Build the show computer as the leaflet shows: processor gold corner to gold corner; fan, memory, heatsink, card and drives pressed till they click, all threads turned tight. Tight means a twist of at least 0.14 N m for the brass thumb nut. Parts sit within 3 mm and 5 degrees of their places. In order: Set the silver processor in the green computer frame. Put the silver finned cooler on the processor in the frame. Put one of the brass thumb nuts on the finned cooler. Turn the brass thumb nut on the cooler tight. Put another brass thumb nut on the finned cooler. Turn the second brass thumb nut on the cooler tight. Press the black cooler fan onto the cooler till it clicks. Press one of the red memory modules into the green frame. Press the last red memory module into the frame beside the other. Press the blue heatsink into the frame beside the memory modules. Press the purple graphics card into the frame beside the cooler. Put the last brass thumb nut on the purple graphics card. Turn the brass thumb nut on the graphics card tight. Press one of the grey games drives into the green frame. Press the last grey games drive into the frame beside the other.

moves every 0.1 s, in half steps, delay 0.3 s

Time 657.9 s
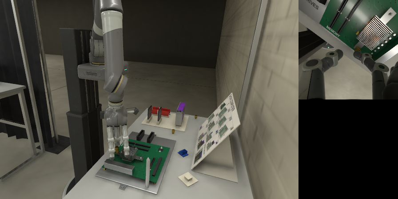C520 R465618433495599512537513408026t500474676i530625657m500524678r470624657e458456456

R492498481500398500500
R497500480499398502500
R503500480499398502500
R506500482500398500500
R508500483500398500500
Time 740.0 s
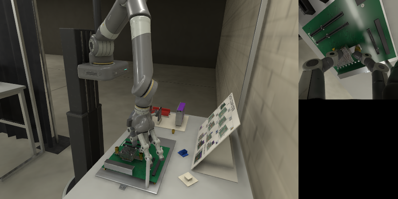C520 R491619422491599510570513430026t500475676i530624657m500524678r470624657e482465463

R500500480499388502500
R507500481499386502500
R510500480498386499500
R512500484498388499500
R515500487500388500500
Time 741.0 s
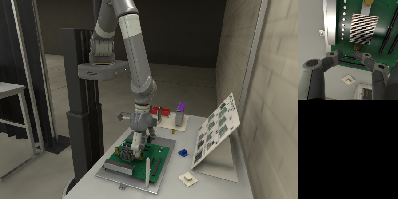C520 R494619412498599486515514598026t500475676i530624657m500524678r470624657e467462455

R483510502498598499500
R481508505500616500500m500503503
R480506510500618500500m500504503
R481506515499620502500m500506504e544510521
R485508519499618502500m500507504e543512520
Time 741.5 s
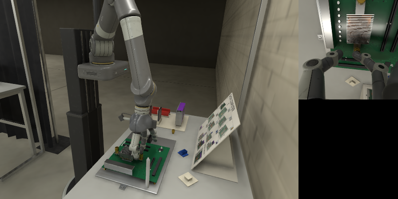C520 R493621413494599488545514588022t500475676i530624657m500520676r470624657e469463455

R490508523502618501500e535514514
R494508524502618501500m500508504e530514510
R500508523502618501500m500509504
R504510524502618501500
R511510521502618501500m500510503
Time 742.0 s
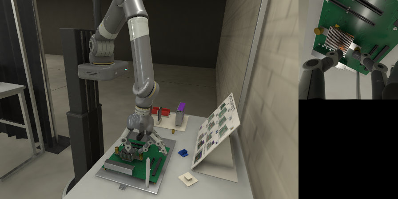C520 R490620418488599500599512498022t500475676i530624657m500520677r470624657e478464460

R515510519503618502500
R519510515503616502500m500511504
R521508509503618500500m500511504
R523508503501618498500m500512504
R524510498503618500500m500512504
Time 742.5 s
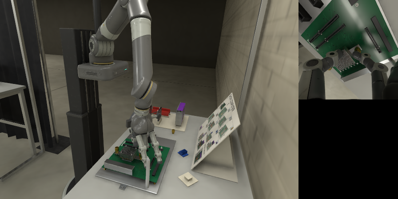C520 R492620423494599512543513410023t500475676i530624657m500521677r470624657e483466463

R523510493503616500500m500513504
R521510489501616498500
R517508485501618498500m500514505
R513508480501618498500
R507510478501618498500m500515505
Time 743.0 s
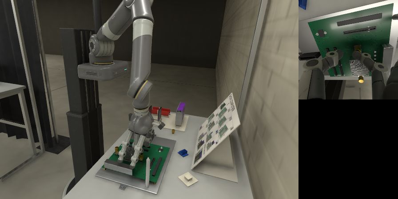C520 R498620423509599510439513422023t500475676i530624657m500521677r470624657e488467466

R503510477501616498500
R497510478500610500500m500516505
R494510478500606500500
R491510483498600499500m500517505
R487510485498596499500m500517505
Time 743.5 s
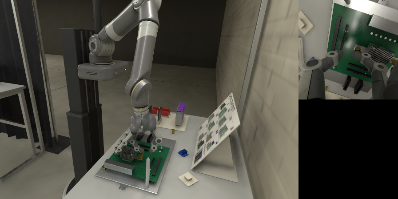C520 R501620417514599497403514519023t500475676i530624657m500521677r470624657e496470473

R485510486500594500500m500518505e545538540
R482510491500590500500e563566559
R482510494498588499500m500519505e575592576
R482510497497588500500e565596570
R483510499499586502500e544576551
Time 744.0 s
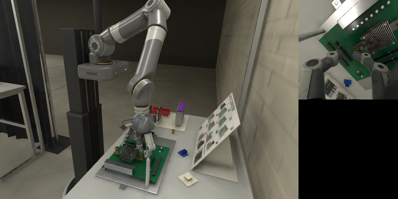C520 R498620413506599488456513589023t500475676i530624657m500521678r470624657e508477484

R483510499499582502500m500519504
R487502500497554500500
R495492504
R499492504500504500500
Rm500507501
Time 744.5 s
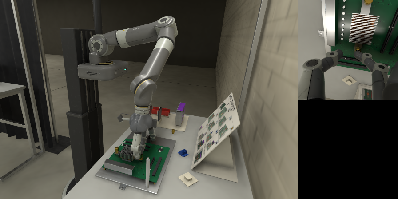C520 R493620412496599487530513594028t500475676i530624657m500526679r470624657e521495498

Rm500496499
Rm500486497
Rm500486497
Rm500490498
R504500498498486499500m500495499
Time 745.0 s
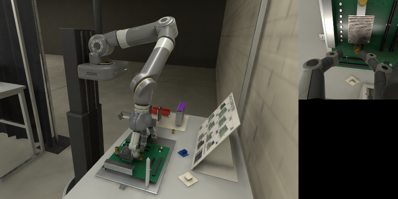C520 R493619413495599487534514593039t500475676i530624657m500537681r470624657e522495500

R510500497500458500500
R512500497500436500500
R514500498500428500500
R512500504503438500500
R505500509507458501500
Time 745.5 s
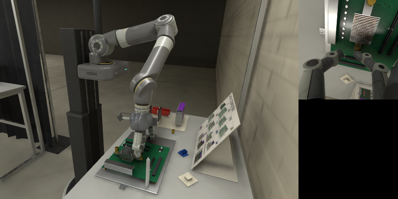C520 R494619413498599486513514598026t500475676i530624657m500524679r470624657e521493499

R502502514516466505500
R498504519530462510500
R495504519533464513500
R493502512527482514500
R495504509518496509500
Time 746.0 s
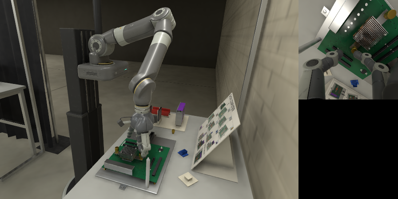C520 R496619415501600496465504594026t500475676i530624657m500524678r470624657e516487492

R498508506
R499512502
R498518499
R500520500
R500518500
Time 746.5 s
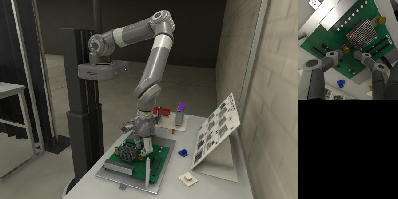C520 R495620418493599513454485587026t500475676i530624657m500524678r470624657e515490485

R500514500
R497510500
R497506500
Rm500504501
hold
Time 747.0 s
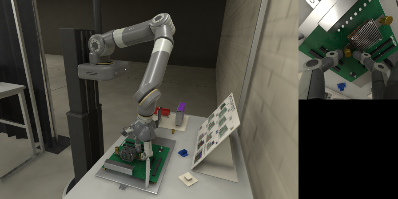C520 R495625418493599513454485588023t500475676i530624657m500521678r470624657e515494484

Rm500505501
hold
Rt500505500m500498501
hold
Rt500505500m500497501
Rt500505500m500496500
Rt500499500m500496500
Rt500504498m500495498r500500501
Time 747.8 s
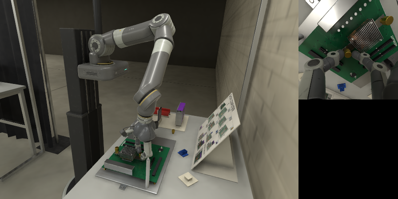C520 R495625418493599513454485588017t500478676i530624657m500518678r470624657e515494484

Rt500513495i500495504m500481492r500498503
Rt500523490i500493506m500469484r500493506
R500500500502510501500t500520491i500493506m500473486r500493506
R499500502502534501500t500514495i500492506m500481492r500492506
R499500502500552500500t500511496i500492506m500486494r500492506
R499500502500556500500t500513495i500492506m500482492r500492506
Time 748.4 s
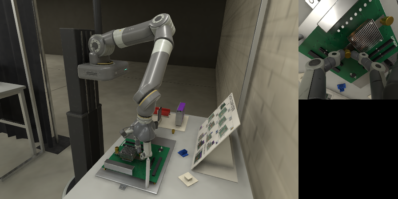C520 R495625418493599513455485588011t500481675i530620661m500515677r470620661e515494484

R499500502500556500500t500516493i500492505m500478489r500492505
R499500502500558500500t500518492i500492505m500474487r500492505
R499500502500558500500t500521491i500493504m500471485r500492505
R499500502501558498500t500523489i500493504m500468482r500492505
R499498502501546498500t500524489m500466481r500493504
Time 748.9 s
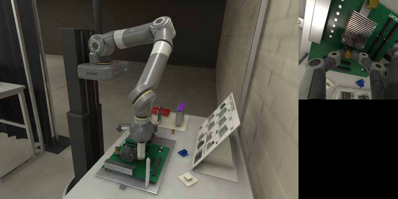C520 R495625418500599515501485599011t500481675i530607670m500515677r470609669e516497484

R500498500500524500500i500496502
Ri500497501
hold
Ri500497501r500498501
hold
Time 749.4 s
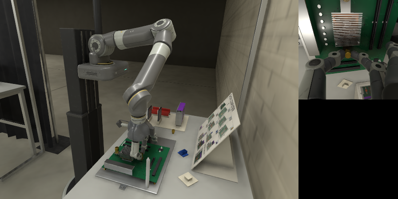C520 R495626418506599514537485592011t500481675i530599675m500515677r470599675e517499484

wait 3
R502498501500498500500t500513494m500480491
R502498501500496500500t500501500m500498500
R502498501500494500500t500499500m500501500
R500498500500492500500t500498500m500503500
R500500500502486501500t500497499m500503499
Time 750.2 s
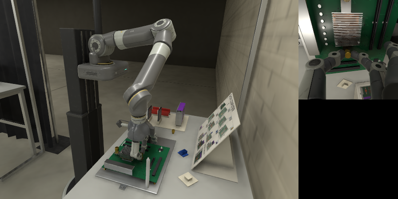C520 R495625418506599514536485592012t500480675i530596676m500515677r470597676e517499484

R500500500500476500500
R500500500500448500500
R500498500500420500500i500508496m500502500r500508496
R502498501500408500500t500499501i500517491m500503501r500516491
R502500501500412500500i500517490r500520487
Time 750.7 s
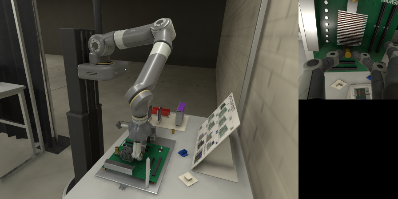C520 R495625418503599515519485597019t500477675i530596676m500519677r470597676e517499484

R502500501500446500500i500516489r500516489
Ri500512491r500509492
Ri500509493m500502501r500507494
hold
R497500500500500500500t500504500i500503497m500498501r500504496
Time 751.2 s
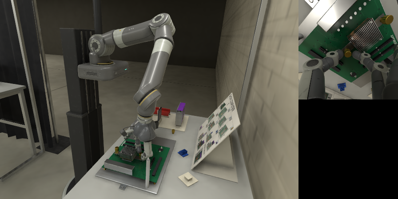C520 R496625418493599514454485587022t500475676i530616664m500521677r470617663e515494484

Rt500505500m500497501
Rt500505500m500496500
Rt500501500m500495500
Rt500499500m500495500
Rt500506498i500502498m500493497r500499501
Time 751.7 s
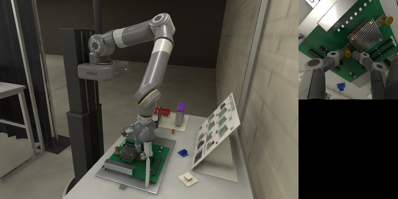C520 R495625418493599514453485587017t500478676i530622660m500518678r470624657e515494484

Rt500516494i500499500m500479490r500497503
Rt500525489i500496503m500468482r500494505
R500500500500504500500t500526488i500494505m500465480r500492506
R500500500500520500500t500526488i500495504r500492506
R497500500500536500500i500496503m500465480r500492506
R497498500500544500500i500496503r500492505
R497498500502546501500r500492505
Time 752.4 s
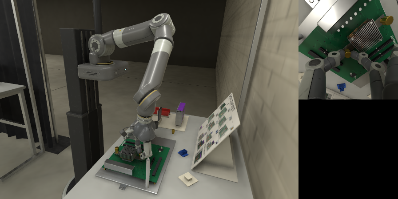C520 R495625418494599514455485588011t500480675i530614666m500515677r470619661e515494483

R497500500502546501500r500492505
R499500502500544500500i500498501r500493504
R499498502500528500500r500493504
Rr500493504
Ri500497502
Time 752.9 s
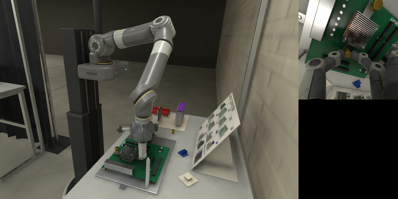C520 R495625418499599516492484598011t500481675i530609669m500515677r470607669e516497483

Ri500496502r500494503
Rt500519492i500497502m500472486r500497502
Rt500506498i500501499m500490497r500501500
Rt500499500i500503498m500501500r500503498
Rt500498500i500503498m500502500
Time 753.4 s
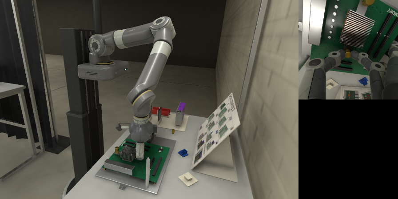C520 R495625418501599515503485599011t500481675i530605672m500515677r470597675e516497483

Rt500497500m500503500
Rt500497500m500503500
hold
hold
Ri500508495m500502500r500510495
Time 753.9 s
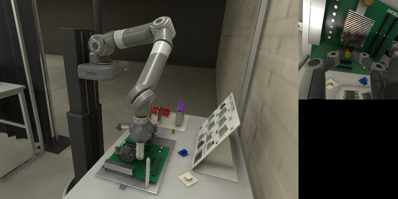C520 R495625418501599515504485599017t500478676i530607671m500518678r470599674e516497483

Ri500513491m500502500r500514492
Rm500502500r500519488
Ri500509493r500516489
Ri500505496m500501500r500511492
Ri500505495r500506495
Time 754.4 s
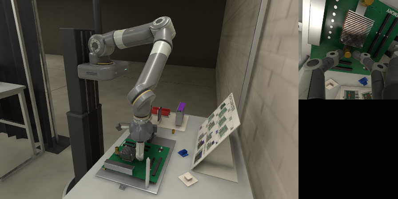C520 R495625418501599516504484599022t500476676i530616664m500521678r470609668e516497483

hold
hold
hold
R500502500i500501499
hold
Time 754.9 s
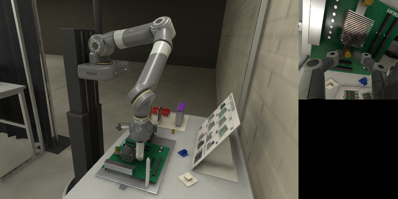C520 R495625418501599516504484599023t500476676i530623658m500522678r470624658e516497483

hold
hold
R497478500t500492500m500508500
R499454504t500483500m500517500
R507436521498500499500t500476500m500523500e504456541
R515428542494498498500t500480500m500519500e505442565
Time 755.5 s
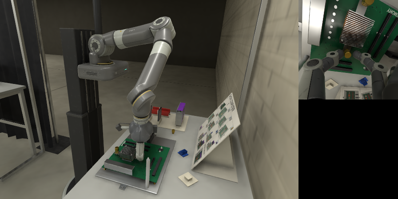C520 R495625418501599516504484599024t500476676i530624657m500523678r470624657e516497483

R526426568489486494500
R533430588485472491500
R536440594483454489500
R536454591483438489500
R535466583485432491500
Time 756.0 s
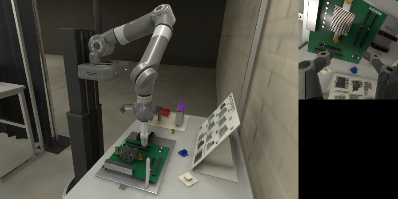C520 R499607429504600509496491600073t500451676i530624657m500547678r470624657e516482498

R532472573486430495500
R531478567487426497500
R529482563488426499500
R529484558490428500500
R527486554489428501500
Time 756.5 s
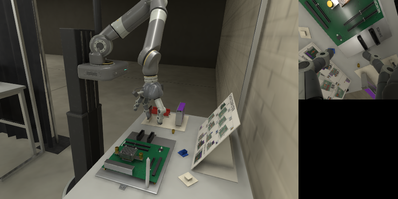C520 R509595452511599497439509579075t500450676i530624657m500548678r470624657e507460523

R528488552490426503500
R526490551492426501500
R526492548492426501500
R526492545492428501500
R527494546492428501500
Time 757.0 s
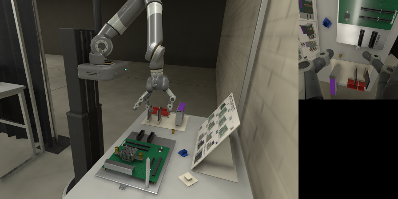C520 R517591468513599495402514517075t500450676i530624657m500548678r470624657e496448532

R527494546490426500500
R526494545490426500500
R524496544491428498500
R525496542490428497500
R525496540487428497500
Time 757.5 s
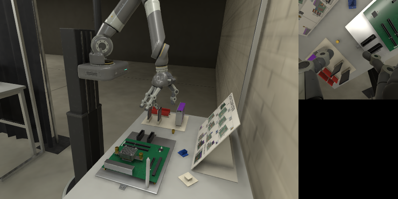C520 R525590481515599496416511447075t500450676i530624657m500548678r470624657e487441533

R527496541487428497500
R525498542487428497500
R527500541487428497500
R528500539485428496500
R528500539484428495500
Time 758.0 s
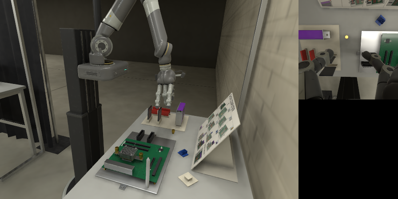C520 R532589492519598496471502404075t500450676i530624657m500548678r470624657e481437531

R528500539484428495500
R529500538484428495500
R531500539484428495500
R531502539482430494500
R531504539481430493500
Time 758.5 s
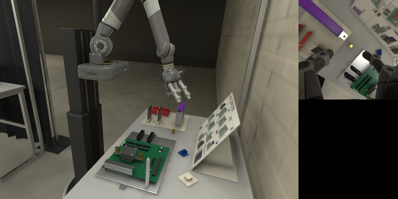C520 R540589503525597497540486410075t500450676i530624657m500548678r470624657e479436527

R533504538481430493500
R535504537479430494500
R536506538478430493500
R538508539476430492500
R539510538476432492500
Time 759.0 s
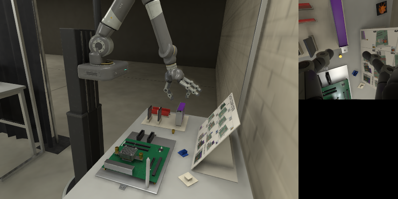C520 R549590514532595498587470460075t500450676i530624657m500548678r470624657e481437523

R543510539476432492500
R545512537475432493500
R549514538473430492500
R555516537472432494500
R559520535472432494500
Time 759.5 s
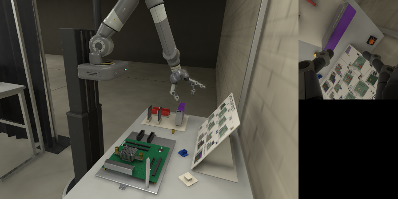C520 R561593524539592500588463531075t500450676i530624657m500548678r470624657e487441523

R569526535471432495500
R578532533470434497500
R590540527473440502500
R598546517477450507500
R598548500484468511500e564582499
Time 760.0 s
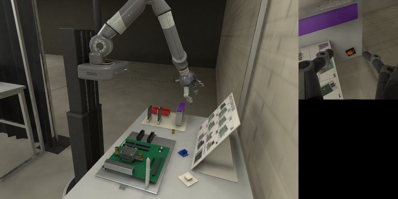C520 R578599535542591502545477586075t500450676i530624657m500548678r470624657e497449529

R595550492492484514500e560590494
R587548486495492516500e555594484
R577546476496498515500e549594480
R572542469499500512500e543596480
R566540467500502510500e536598480
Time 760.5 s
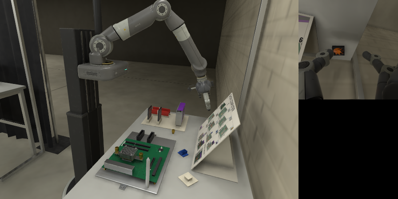C520 R604612536531595501513495599075t500450676i530624657m500548678r470624657e515471530

R564540463499502507500e529602479
R557538463499500504500
R544530466
R530518478
R513508490
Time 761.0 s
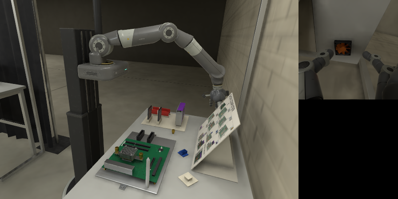C520 R623624527519598499513499599075t500450676i530624657m500548678r470624657e526499525

hold
hold
R500498500500500500500
hold
hold
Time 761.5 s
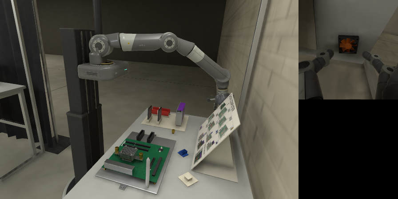C520 R628628523519598499513499599075t500450676i530624657m500548678r470624657e528512522

R499512502t500502500i500500501m500496500
R500526503t500508499i500497503m500488498r500496504
R500536503t500504499i500499501m500495499r500499500
R500536503t500501500i500501500m500502500r500501499
R499530502t500498500
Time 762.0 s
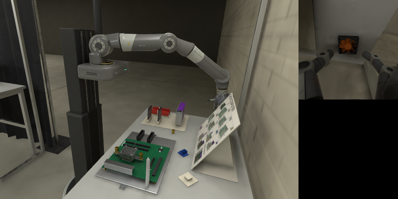C520 R628629523519598499513499599072t500451676i530625657m500546678r470624657e528513522

R500520500
R500510500
R500502500
hold
Rt500499501
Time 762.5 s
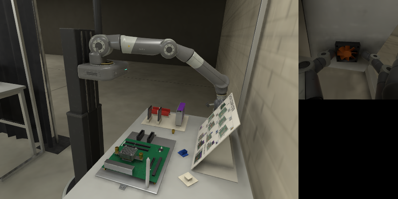C520 R628637524519598499513499599069t500453675i530624658m500545678r470625657e528521523

Rt500504501m500496500
Rt500512500m500488500
hold
Rt500505499i500500499m500494499r500498502
Rt500510498i500497503m500486497r500493506
Rt500516496i500494505m500475493r500493506
Rt500518496i500492506m500474493r500492506
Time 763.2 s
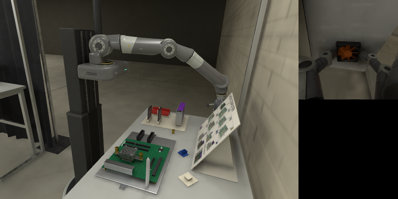C520 R628637523519598498513499599057t500459676i530624658m500538678r470625657e528521523

Rt500520496i500492506m500473493r500492506
Ri500492506r500492506
Rt500519496i500492505r500492505
Ri500493505m500473492r500492505
R499500502i500495503r500492505
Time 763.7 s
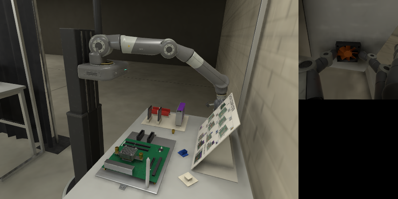C520 R628637523519598498513499599054t500459675i530614666m500537678r470615664e528521523

R495484504i500496502r500492505
R488464509503500500500i500499500r500492504
R474452518502500497500i500498501
R456454527501500496500i500496502r500496502
R447456530501500493500r500496501
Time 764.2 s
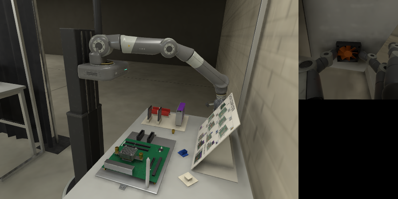C520 R627636524519598499513499599054t500460675i530604672m500537678r470603673e528518523

R444454527501500488500
R440452522502500484500i500497501
R437454519502500484500
R429454513503500482500i500497501
R423452508503502480500i500496501
